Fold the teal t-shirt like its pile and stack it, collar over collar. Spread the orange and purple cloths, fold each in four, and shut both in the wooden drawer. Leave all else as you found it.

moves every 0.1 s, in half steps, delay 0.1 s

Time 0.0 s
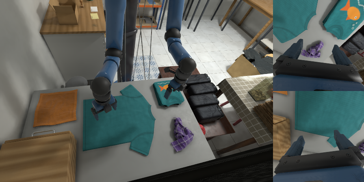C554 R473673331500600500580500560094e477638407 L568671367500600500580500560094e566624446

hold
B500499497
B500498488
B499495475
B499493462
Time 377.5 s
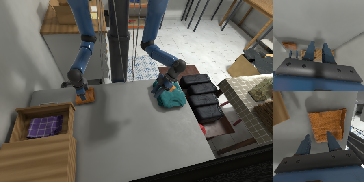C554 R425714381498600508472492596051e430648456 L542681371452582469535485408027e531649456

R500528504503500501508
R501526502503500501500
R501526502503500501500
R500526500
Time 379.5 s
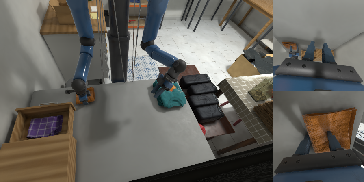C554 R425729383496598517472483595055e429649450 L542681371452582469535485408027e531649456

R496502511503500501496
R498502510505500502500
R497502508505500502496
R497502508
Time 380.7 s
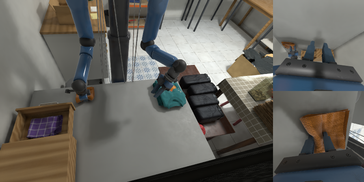C554 R424729388492596525473473593031e429649449 L542681371452582469535485408027e531649456

R500504504503500501496
hold
R499502503500500500496
hold
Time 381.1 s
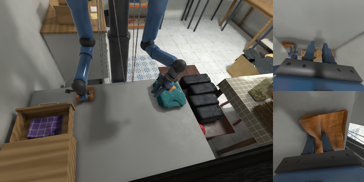C554 R424729388492596527473471592025e429649448 L542681371452582469535485408027e531649456

R500504500499500498496
hold
R500504500498500501496
hold
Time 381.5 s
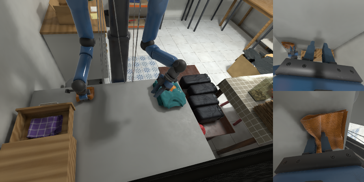C554 R423729389493596527473472592020e429649449 L542681371452582469535485408027e531649456

R498504501500500500496
hold
R500506500500500500496
R500502500497500499500
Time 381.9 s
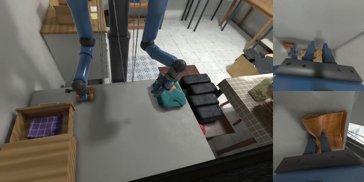C554 R423729389492596527473472592018e429649449 L542681371452582469535485408027e531649456

R499488503494502496506
R500472504491502495500
R500460504489500496506
R501454502488500497500
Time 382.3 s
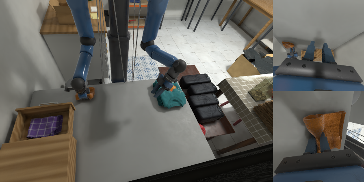C554 R423726389494597524473476593016e430648452 L542681370452582469535485408027e531649456

R501452502488500497506
R500450500489500496500
R499446498488500497506
R500442496485502496500
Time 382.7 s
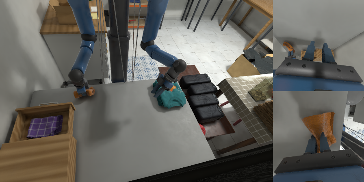C554 R424715389497599515472485595015e430647460 L542681371452582469535485408027e531649456

R502436490485502496500
R504434485488502497506
R505436482488502497500
R502438481485500496500
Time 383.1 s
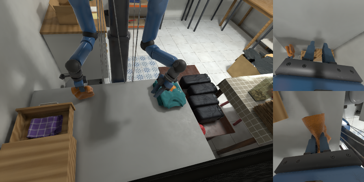C554 R424701387499600504473496596014e431645464 L542681371452582469535485408027e531649456

R501438479485500496500
R501438478488502497506
R498436472488502497500
R496438467488500497500
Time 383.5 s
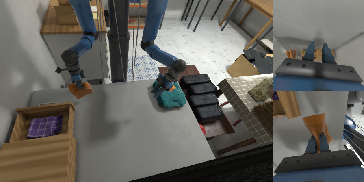C554 R424687383502600493474507596014e432645464 L542681371452582469535485408027e531649456

R491442462488500497500
R489450461488502497500
R487462462488502497500
R482476462488500497500
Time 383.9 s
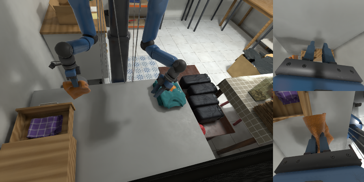C554 R423675375504599484475516595014e432647457 L542681371452582469535485408027e531649456

R478488462
R475496461500502500500
R467500458
R457500456
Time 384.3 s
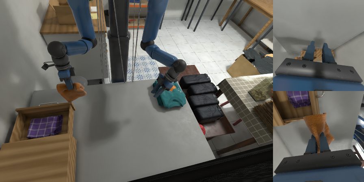C554 R418671366505598480476521595014e432649448 L542681371452582469535485408027e531649456

R448500454
R440500453503500501500
R435500451503502501500
R428500450501502502500
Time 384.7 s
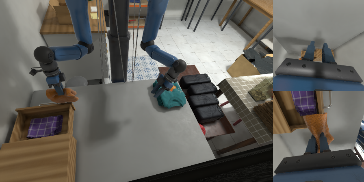C554 R407672356505598481476520595014e428650434 L542681370452582469535485408027e531649456

R423500448
R417498446501500502500
R412498444503502501500
R414500448
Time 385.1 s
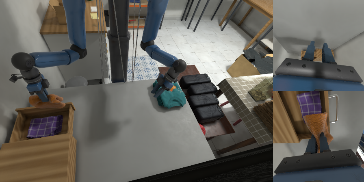C554 R390672344505598482477518596014e420648419 L542681371452582469535485408027e531649456

R447500467
R484498490
hold
R504498503
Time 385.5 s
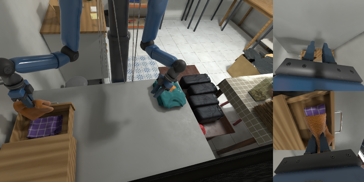C554 R378672336504599483477517596014e413644410 L542681370452582469535485408027e531649456

hold
hold
hold
hold
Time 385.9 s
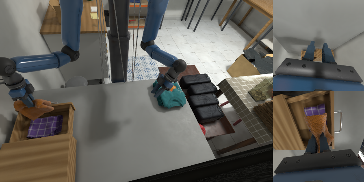C554 R379672337504598483477517596014e413644410 L542681371452582469535485408027e531649456

R500500500
hold
hold
hold
